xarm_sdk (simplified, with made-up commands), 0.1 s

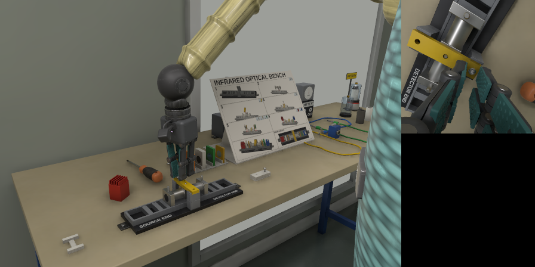R 597 -356 80, -2 -7 -100, 97 -26 0, 16. Camera 213 299 433, 43 -85 -32, -89 -45 0
arm.set_servo_cartesian([597.3, -356.1, 79.6, 179.9, 4.2, 75.2])
arm.set_gripper_position(121)

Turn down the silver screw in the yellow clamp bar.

arm.set_servo_cartesian([604.2, -356.6, 79.2, 179.9, 4.2, 101.7])
